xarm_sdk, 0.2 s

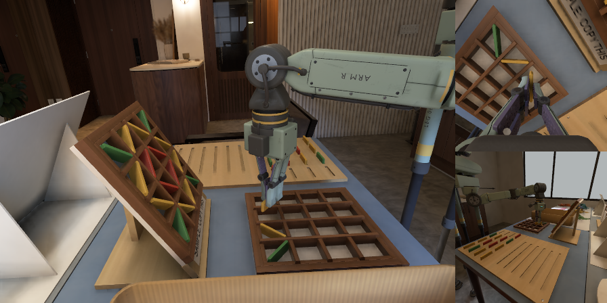R 781 33 66, -1 0 -100, 50 -87 0, 6. Base. Camera 1001 452 354, -29 -88 -38, -94 33 -5
arm.set_servo_cartesian([780.7, 32.7, 65.7, -179.8, 0.5, 29.7])
arm.set_gripper_position(42)
base.move(0.0, 0.0, 0.0)

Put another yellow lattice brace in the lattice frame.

arm.set_servo_cartesian([784.4, 34.6, 58.7, -179.7, 0.0, 27.2])
arm.set_gripper_position(1)
base.move(0.2, 0.0, 0.0)
